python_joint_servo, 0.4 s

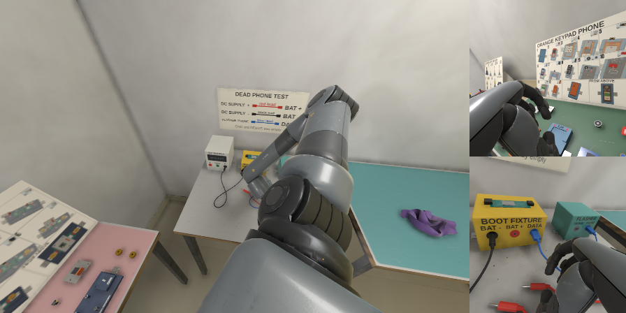R joints 37 105 -93 116 -152 57 -2, 283 -559 45, 38 -9 -92, -28 -96 -2, 11, tips 18 27 107, 26 65 109, 6 44 75, -13 40 67. L joints -37 81 -17 141 -8 -87 141, 362 422 165, 35 15 -92, -25 -93 -25, 8, tips 18 -29 108, 25 -64 109, 6 -43 75, -13 -40 66. Torso joints 735. Base. Head -56 41. Camera 97 -70 699, 42 -63 -65, -83 -55 0
right.servo_j([0.637, 1.833, -1.625, 2.028, -2.659, 1.003, -0.043])
right.gripper.move(0.011)
right.move_thumb(0.018, 0.027, 0.107)
right.move_index(0.026, 0.065, 0.109)
right.move_middle(0.006, 0.044, 0.075)
right.move_ring(-0.013, 0.040, 0.067)
left.servo_j([-0.645, 1.408, -0.293, 2.466, -0.139, -1.525, 2.466])
left.gripper.move(0.008)
left.move_thumb(0.018, -0.029, 0.108)
left.move_index(0.025, -0.064, 0.109)
left.move_middle(0.006, -0.043, 0.075)
left.move_ring(-0.013, -0.040, 0.066)
torso.move(0.735)
base.move(0.000, 0.000, 0.000)
head.move(-0.984, 0.708)

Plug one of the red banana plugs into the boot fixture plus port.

right.servo_j([0.660, 1.731, -1.750, 1.899, -2.790, 0.909, 0.029])
right.move_index(0.025, 0.066, 0.109)
right.move_ring(-0.013, 0.040, 0.066)
left.servo_j([-0.647, 1.409, -0.291, 2.467, -0.140, -1.525, 2.467])
left.move_middle(0.006, -0.044, 0.075)
left.move_ring(-0.013, -0.041, 0.066)
head.move(-0.983, 0.708)
